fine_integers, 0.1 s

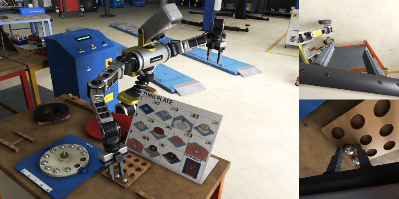R 451 -634 26, 17 -3 -99, 17 99 0, 34. L 390 201 317, 0 0 -100, 97 -25 0, 70. Base. Camera 1100 -1151 793, -60 66 -45, 74 68 1
45114,-63395,2639,2479,29606,-184,3444,39012,20055,31694,-24862,-19159,-23,7035,0,0,0

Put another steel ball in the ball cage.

45134,-63379,2659,2482,29602,-183,1673,39013,20054,31696,-24862,-19157,-24,7035,-18,0,4
